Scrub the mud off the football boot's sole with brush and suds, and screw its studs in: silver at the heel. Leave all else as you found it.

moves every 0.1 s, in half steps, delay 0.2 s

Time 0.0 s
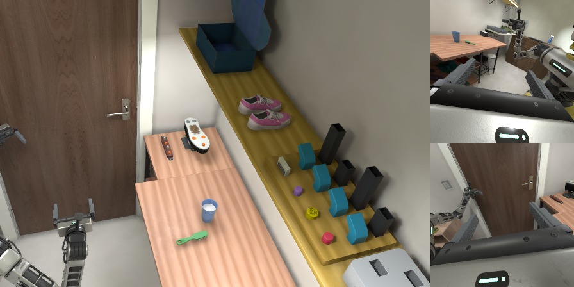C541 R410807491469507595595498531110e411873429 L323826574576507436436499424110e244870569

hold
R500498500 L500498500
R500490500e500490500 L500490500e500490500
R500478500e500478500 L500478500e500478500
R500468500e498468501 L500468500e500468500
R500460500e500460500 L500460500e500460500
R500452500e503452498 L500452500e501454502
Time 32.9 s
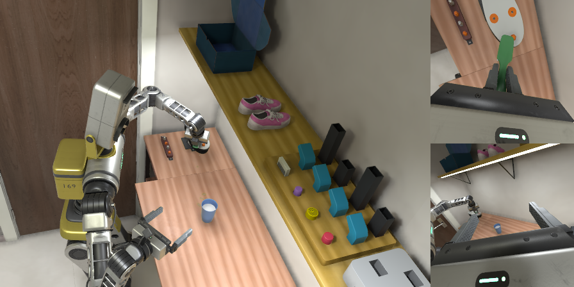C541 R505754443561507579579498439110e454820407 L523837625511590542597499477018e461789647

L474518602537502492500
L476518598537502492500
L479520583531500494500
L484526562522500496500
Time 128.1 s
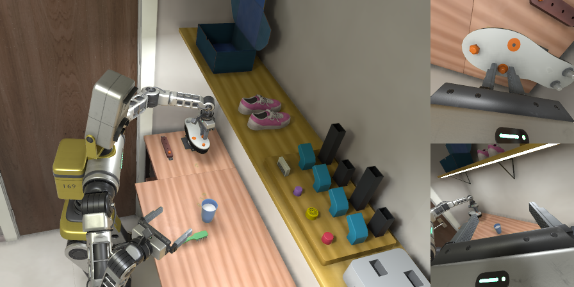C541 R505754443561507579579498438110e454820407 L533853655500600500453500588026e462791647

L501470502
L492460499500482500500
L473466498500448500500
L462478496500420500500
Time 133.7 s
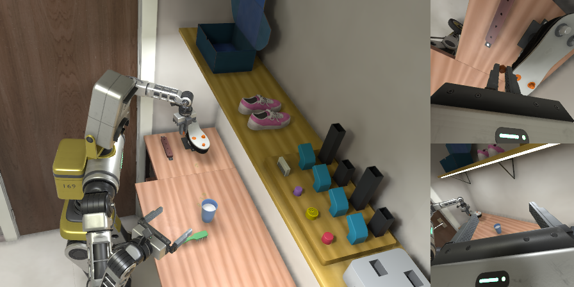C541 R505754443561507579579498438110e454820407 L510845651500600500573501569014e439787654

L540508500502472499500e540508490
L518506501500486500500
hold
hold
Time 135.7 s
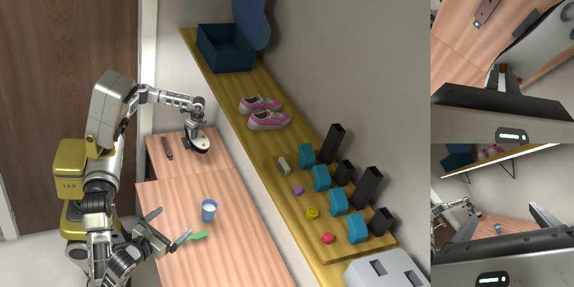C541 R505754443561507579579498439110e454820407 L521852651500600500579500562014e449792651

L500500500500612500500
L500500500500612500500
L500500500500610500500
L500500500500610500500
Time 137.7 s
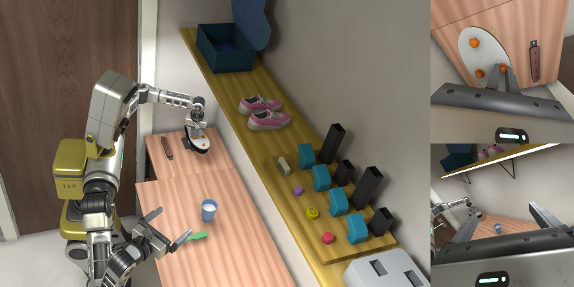C541 R505754443561507579579498439110e454820407 L521852651500600500407500537014e449791651

L500500497500584500500
L500500497500556500510
L500500497500530500500
L500500500
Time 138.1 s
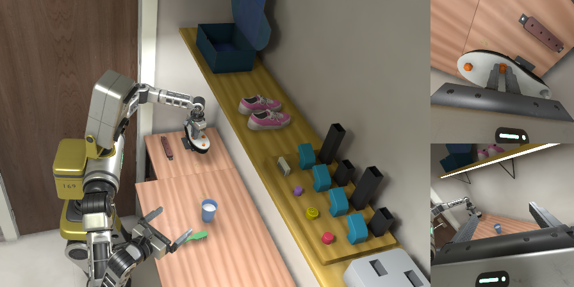C541 R505754443561507579579498439110e454820407 L521852651500600500447500585023e449791651

hold
L498500501500490500500e501490502
L500500500500452500500e498490501
L500498500500412500500
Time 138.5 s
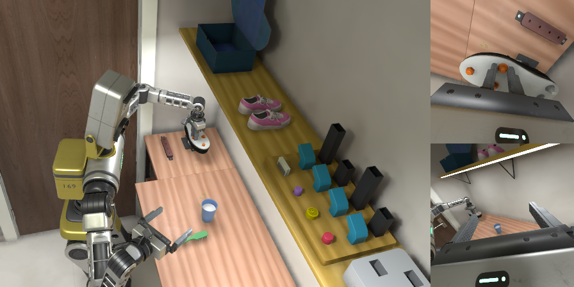C541 R505754443561507579579498439110e454820407 L521852651500600500449500586024e449791651

L498500501500394500500
L501500502500390500500
L500500500500388500500
L500500500500388500500
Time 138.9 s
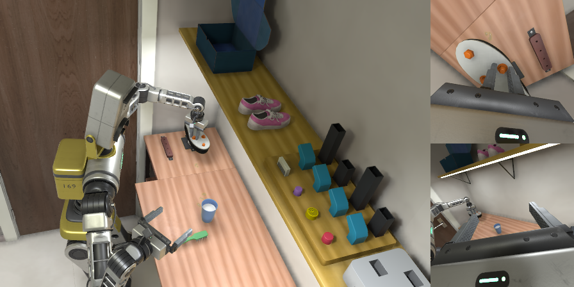C541 R505754443561507579579498439110e454820407 L521852651500600500404500529024e449791651

L500500500500390500500
L500500500500390500500
L500500500500388500500
L500500500500388500500
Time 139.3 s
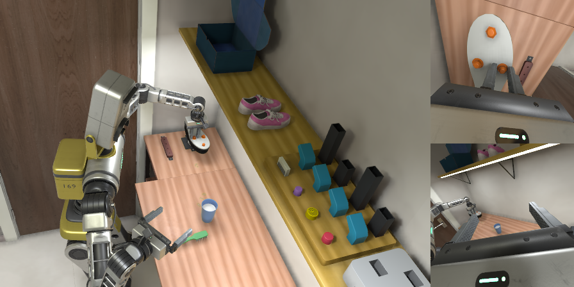C541 R505754443561507579579498439110e454820407 L521852651500600500414500449024e449791651

L500500500500390500500
L500500500500390500500
L500500500500388500500
L500500500500388500500
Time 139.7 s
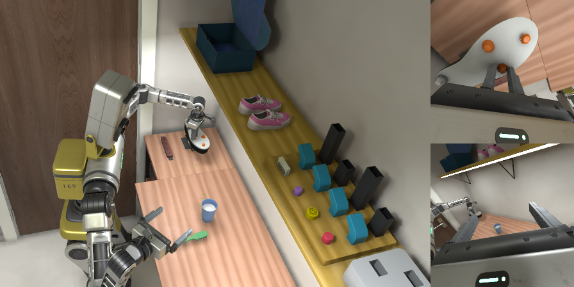C541 R505754443561507579579498439110e454820407 L521852651500600500481500402024e449792651

L500500500500390500500
L500500500500390500500e498492501
L500500500500388500500
L500500500500388500500
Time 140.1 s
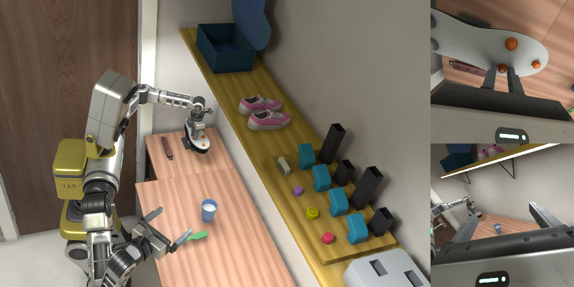C541 R505754443561507579579498439110e454820407 L521852651500600500560500420024e449792651

L499502498500390500500
L500500500500390500500
L500500500500388500500
L500500500500388500500
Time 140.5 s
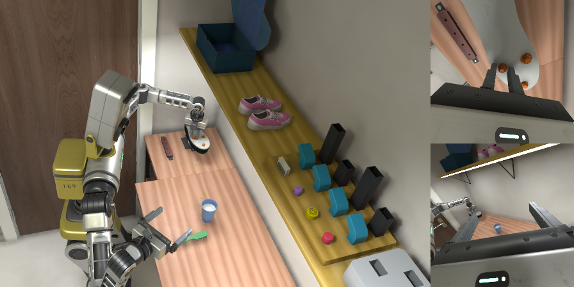C541 R505754443561507579579498439110e454820407 L521852651500600500600500491024e449792651

L500500500500390500500
L500500500498392501500
L500500500498402501500
L500500500500420500500
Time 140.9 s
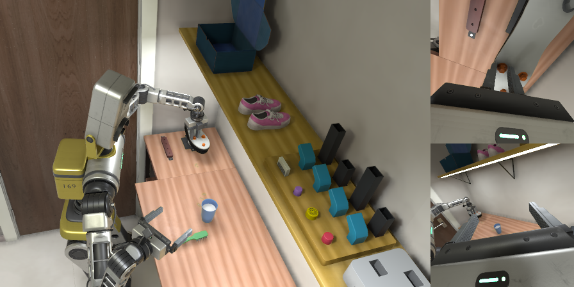C541 R505754443561507579579498439110e454820407 L521852651500600500574500568024e449792651

L500500500500454500500
L500500500500484500500
hold
L500500500500500500476
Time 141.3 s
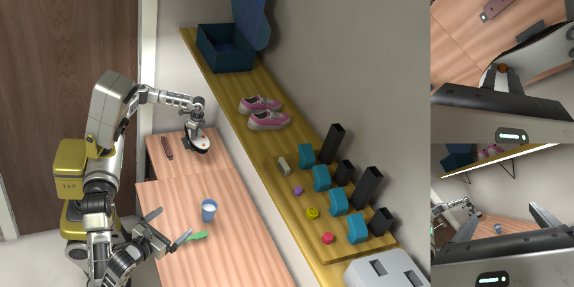C541 R505754443561507579579498439110e454820407 L521852651500600500543500590024e449792651

hold
hold
hold
hold
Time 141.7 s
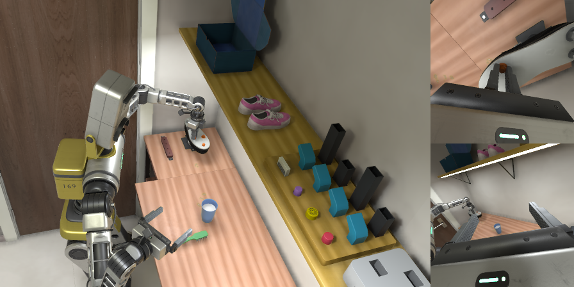C541 R505754443561507579579498439110e454820407 L521852651500600500542500591014e449793651

hold
L500500500501546502500
L500500500500594500500
L500500500500610500500
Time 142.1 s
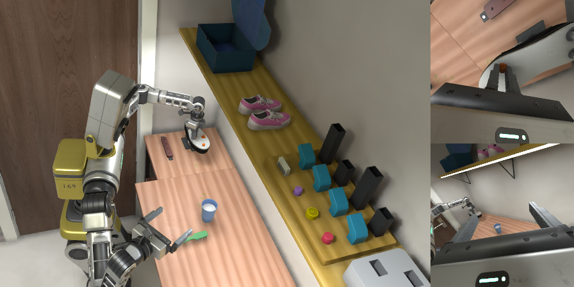C541 R505754443561507579579498439110e454820407 L521852651500600500554500584014e449793651

L500500500502610499500
L500500500502610499500
L500500500500612500500e503494500
L500500500500612500500
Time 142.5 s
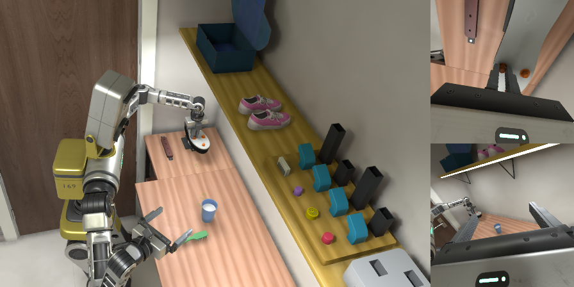C541 R505754443561507579579498439110e454820407 L521852651500600500599500517014e449793651

L501500502502610499500
L501500502500610500500
L503500500499612498500
L503500500499612498500
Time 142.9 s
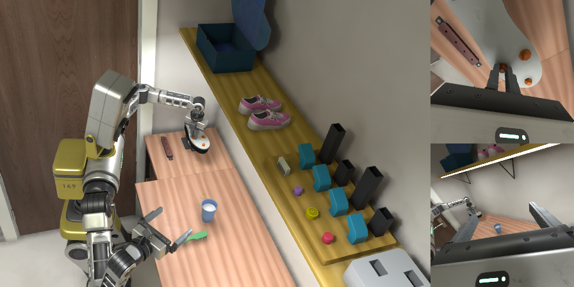C541 R505754443561507579579498439110e454820407 L521852651499600500578500438014e449792651

L503500500500612500500
L502500499499610498500
L502500499499610498500
L502500499500612500500
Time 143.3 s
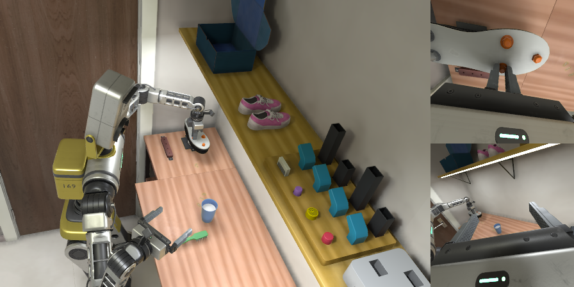C541 R505754443561507579579498439110e454820407 L521852651500600500506500400014e449792651

L502500499499612498500
L502500499499612498500
L502500499499612498500e501492502
L502500499499610498500
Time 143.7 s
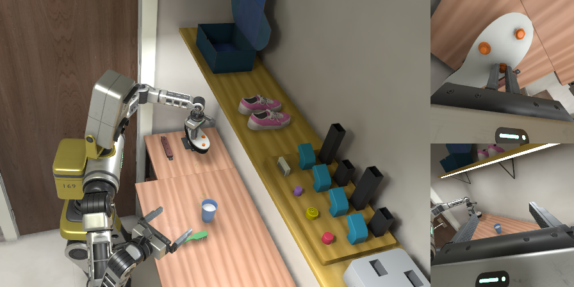C541 R505754443561507579579498439110e454820407 L521852651500600500430500429014e449792651

L502500499498610501500
L502500499498612501500
L500500497498612501500
L500500497500610500500
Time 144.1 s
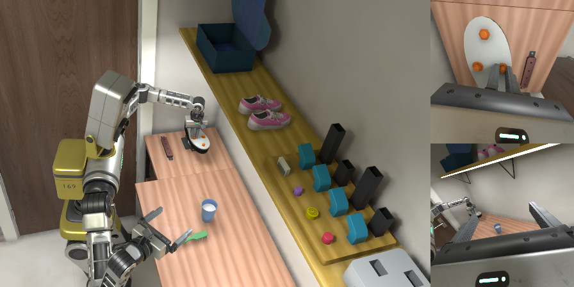C541 R505754443561507579579498439110e454820407 L521852651500600500400500505014e449791651

L500500497498606501500
L500500497498584501500
L500500497500556500510
L500500497500530500500
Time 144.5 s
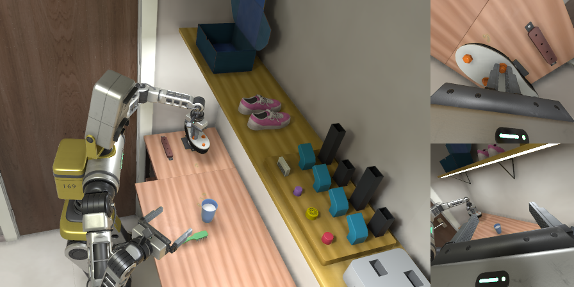C541 R505754443561507579579498439110e454820407 L521852651500600500430500572014e449791651

hold
hold
L498500501500492500500
L498500501500452500500
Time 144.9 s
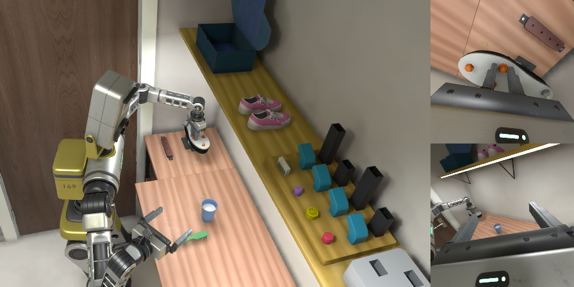C541 R505754443561507579579498439110e454820407 L521852651501600500441500580024e449791651

L501500502500412500500
L500500500498392501500
L500500500498388501500
L500500500500390500500e503494500
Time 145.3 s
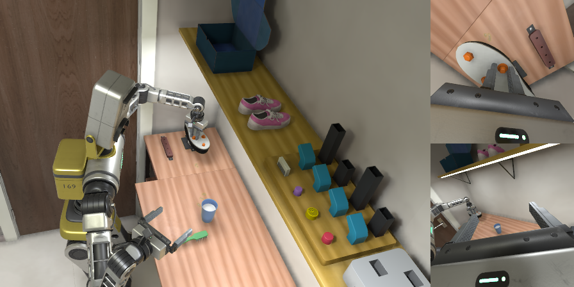C541 R505754443561507579579498439110e454820407 L521852651500600500407500537024e449791651

L500500500500390500500
L500500500500388500500
L500500500500388500500
L500500500500390500500
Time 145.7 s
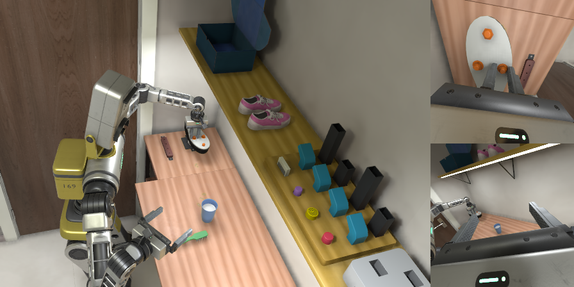C541 R505754443561507579579498439110e454820407 L521852651500600500410500456024e449791651

L500500500500390500500
L500500500500388500500
L500500500500388500500
L500500500500390500500
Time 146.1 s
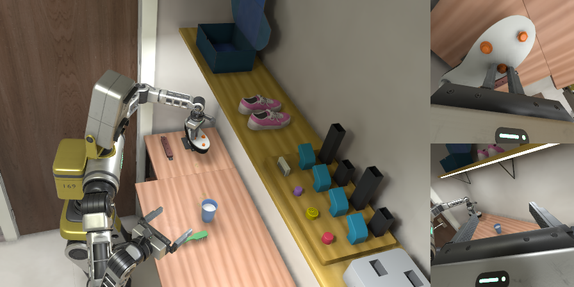C541 R505754443561507579579498439110e454820407 L521852651500600500473500404024e449791651

L500500500500390500500
L500500500500388500500
L500500500500388500500
L500500500500390500500
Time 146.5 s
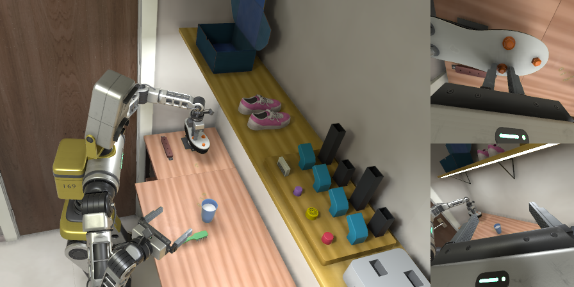C541 R505754443561507579579498439110e454820407 L521852651500600500553500415024e449792651

L500500500500390500500e503496500
L500500500500388500500
L500500500500394500500
L500500500498428501500
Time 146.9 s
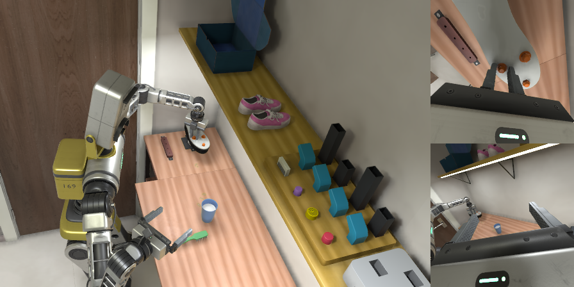C541 R505754443561507579579498439110e454820407 L521852651500600500599500483024e449792651

L500500500498464501500
L500500500500486500500
hold
hold
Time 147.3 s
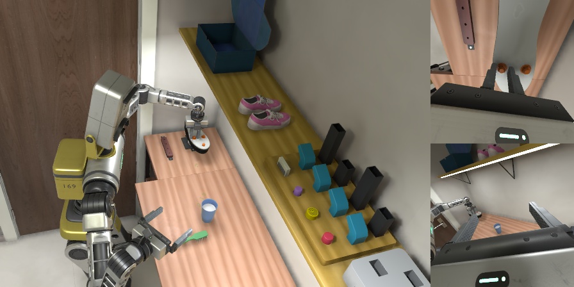C541 R505754443561507579579498439110e454820407 L521852651500600500598500519024e449792651

L498500501500502500476
hold
hold
hold
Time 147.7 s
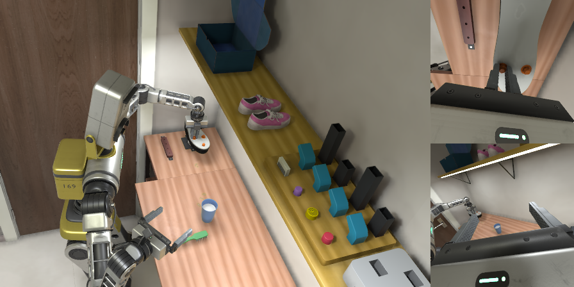C541 R505754443561507579579498439110e454820407 L521852651500600500598500518014e449792651

hold
hold
L500500500500546500500
L500500500500592500500
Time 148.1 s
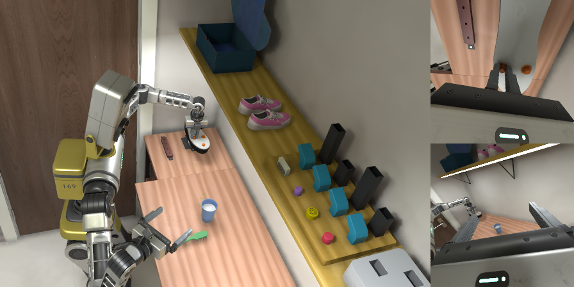C541 R505754443561507579579498439110e454820407 L521852651500600500598500518014e449792651

L502500499500610500500
L502500499500610500500
L502500499500610500500
L502500499500612500500
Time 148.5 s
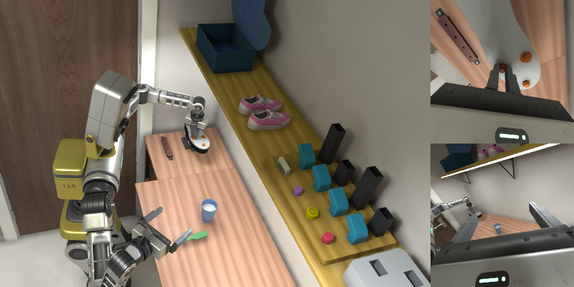C541 R505754443561507579579498439110e454820407 L521852651500600500584500446014e449792651

L502500499499612498500
L502500499499612498500
L502500499500612500500e503492500
L502500499499610498500
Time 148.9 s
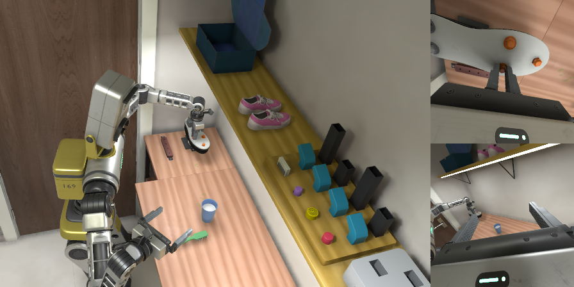C541 R505754443561507579579498439110e454820407 L521852651500600500516500401014e449792651

L502500499499610498500
L502500499500612500500
L502500499500612500500
L502500499500610500500
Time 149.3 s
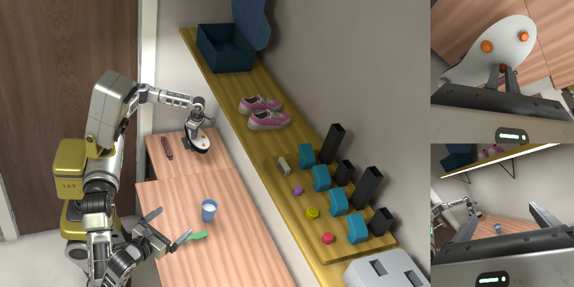C541 R505754443561507579579498439110e454820407 L521852651500600500437500422014e449791651

L502500499500610500500
L502500499498612501500
L502500499498612501500
L502500499500612500500
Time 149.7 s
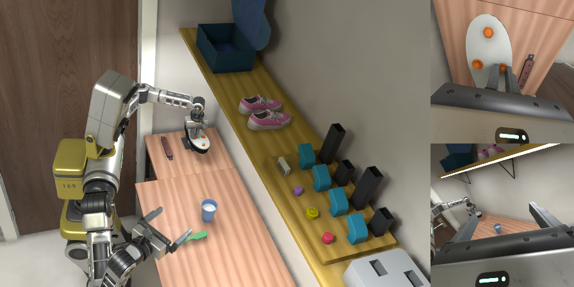C541 R505754443561507579579498439110e454820407 L521852651500600500400500494014e449791651

L502500499500610500500
L500500497498606501500
L500500497500584500500
L500500497500558500510
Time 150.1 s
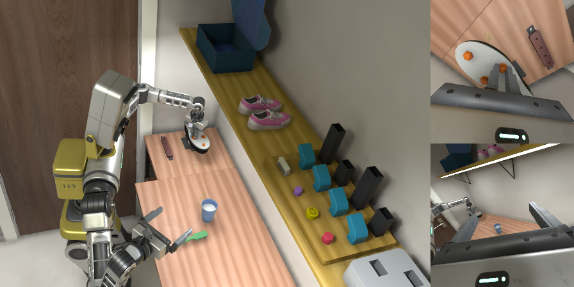C541 R505754443561507579579498439110e454820407 L521852651500600500428500569014e449791651

L502500499498530501500
hold
L498500501
L498500501500492500500
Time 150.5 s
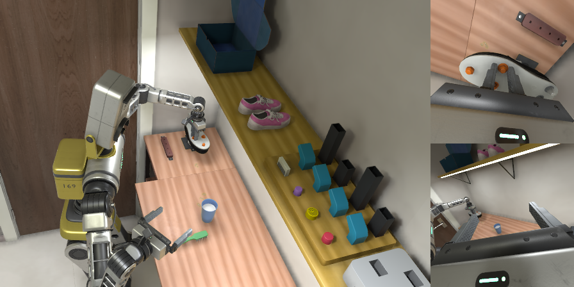C541 R505754442561507579579498438110e454820407 L521852651500600500449500586024e449791651

L498500501500452500500
L500500500500412500500e498494501
L500502500500394500500
L500500500500390500500
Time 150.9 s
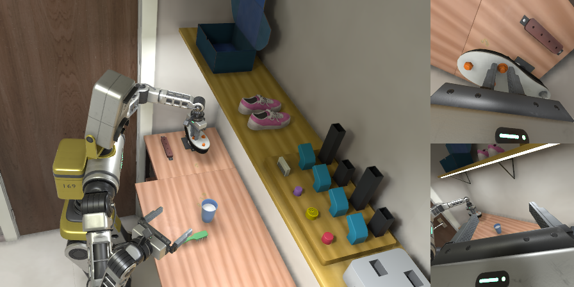C541 R505754443561507579579498439110e454820407 L521852651500600500423500564024e449791651

L500500500501388502500
L500500500500388500500
L500500500500388500500
L500500500500388500500
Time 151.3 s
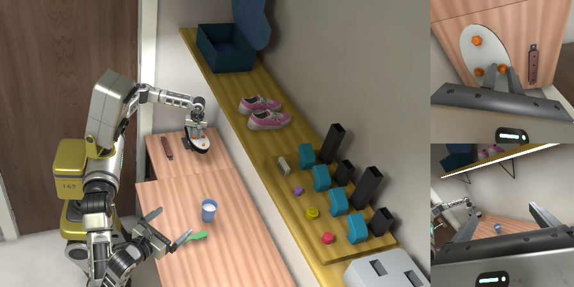C541 R505754443561507579579498439110e454820407 L521852651500600500401500486024e449791651

L500500500500390500500
L500500500500390500500
L500500500500388500500
L500500500500388500500
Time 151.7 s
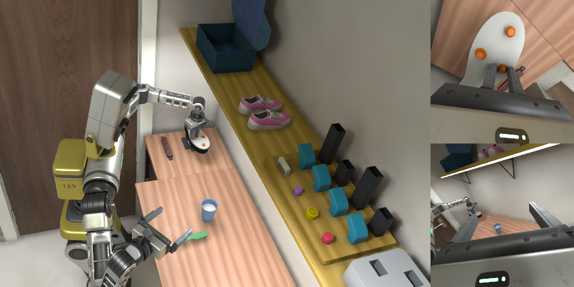C541 R505754443561507579579498439110e454820407 L521852651500600500444500417024e449792651

L500500500500390500500e498492501
L500500500500390500500
L500500500500388500500
L500500500500388500500
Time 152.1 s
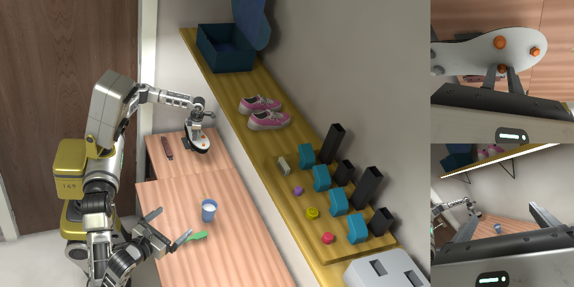C541 R505754443561507579579498439110e454820407 L521852651500600500524500403024e449791651

L500500500500390500500
L500500500500390500500
L500500500500388500500
L500500500500396500500
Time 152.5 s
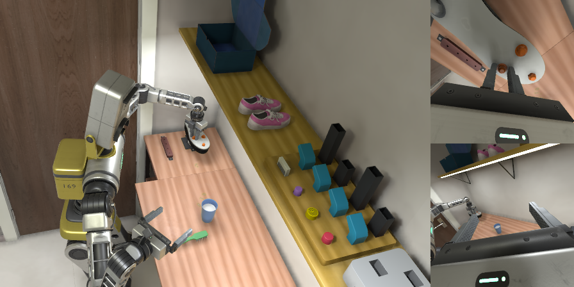C541 R505754443561507579579498439110e454820407 L521852651500600500588500453024e449792651

L500500500498428501500
L500500500498464501500
L500500500500486500500
hold
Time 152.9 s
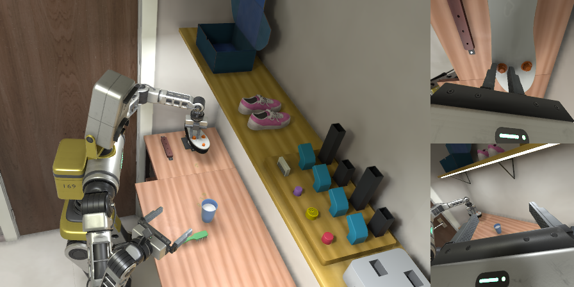C541 R505754443561507579579498439110e454820407 L521852651500600500600500507024e449792651

hold
L500500500500500500476
hold
hold
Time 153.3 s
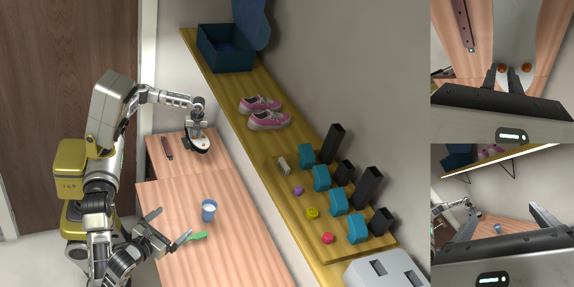C541 R505754443561507579579498439110e454820407 L521852651500600500600500509015e449792651

hold
L500500500500508500500
L500500500500546500500
L500500500500586500500
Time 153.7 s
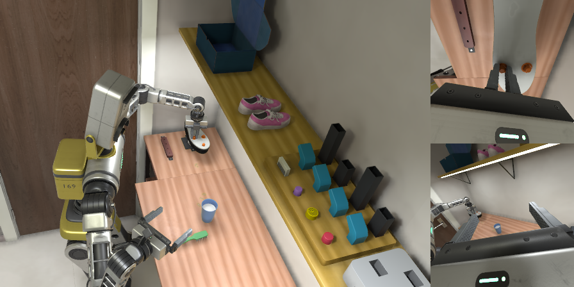C541 R505754443561507579579498439110e454820407 L521852651500600500600500506014e449792651

L502500499500602500500
L502500499500606500500
L502500499499608498500
L502500499499608498500
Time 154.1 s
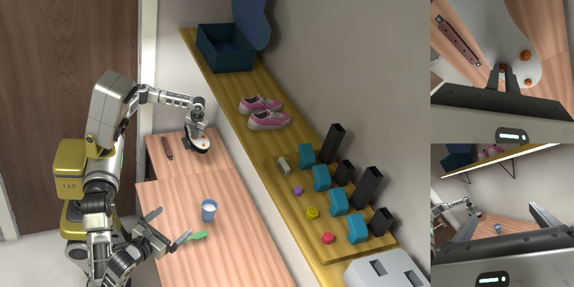C541 R505754443561507579579498439110e454820407 L521852651500600500580500440014e449792651

L502500499500606500500
L502500499500606500500
L502500499499608498500e498494501
L502500499499608498500
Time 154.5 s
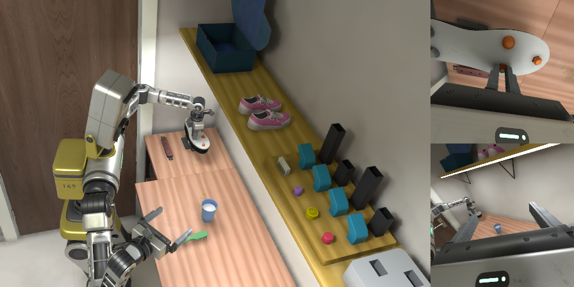C541 R505754443561507579579498439110e454820407 L521852651500600500512500401014e449792651

L502500499500606500500
L502500499500606500500
L502500499499608498500
L502500499499608498500
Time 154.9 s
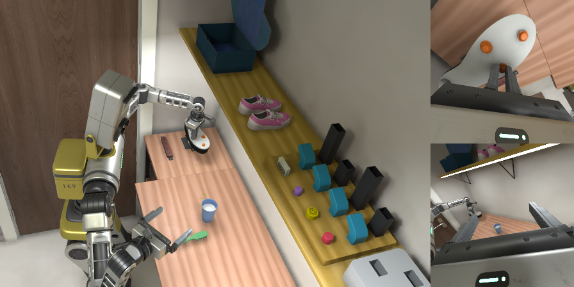C541 R505754443561507579579498439110e454820407 L521852651500600500436500423014e449791651

L502500499500606500500
L502500499500606500500
L502500499498608501500
L502500499498608501500
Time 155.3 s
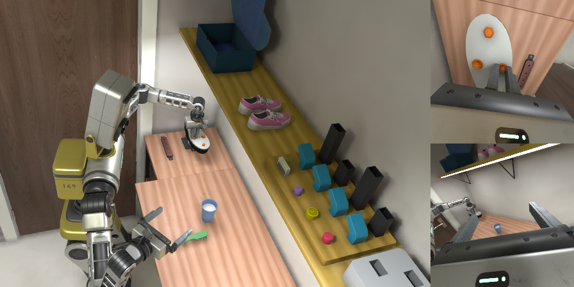C541 R505754443561507579579498439110e454820407 L521852651500600500400500492014e449792651

L502500499500606500500
L500500497500606500500e498492501
L500500497498608501500
L502500499498600501500
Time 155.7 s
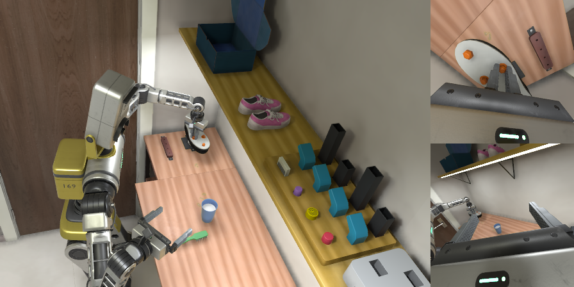C541 R505754443561507579579498439110e454820407 L521852651500600501426500567014e449791651

L502500499500562500500
L500500497500524500500
L499500498
hold
